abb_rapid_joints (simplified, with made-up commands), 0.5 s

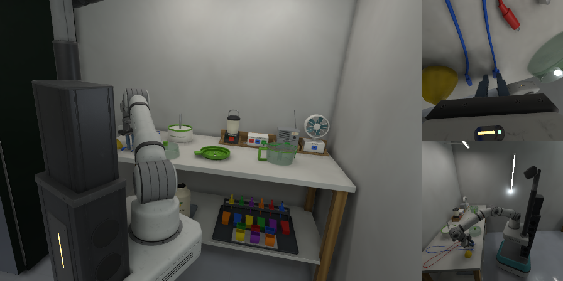R joints -59 58 51 1 103 -147, 374 518 23, -28 -44 -85, 48 -83 28, 18. Torso joints 331. Base. Camera -384 -485 452, 79 53 -30, 57 -82 6
MoveAbsJ [-58.6,58.4,50.7,0.5,102.5,-147.4], v10, fine, tool0;
g_MoveTo 18.0;
Set_torso [331.4];
Set_base [0.0,0.0,0.0];

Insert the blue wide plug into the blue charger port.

MoveAbsJ [-58.9,59.3,49.4,-0.7,104.1,-146.5], v20, fine, tool0;
Set_base [-0.2,0.0,0.0];
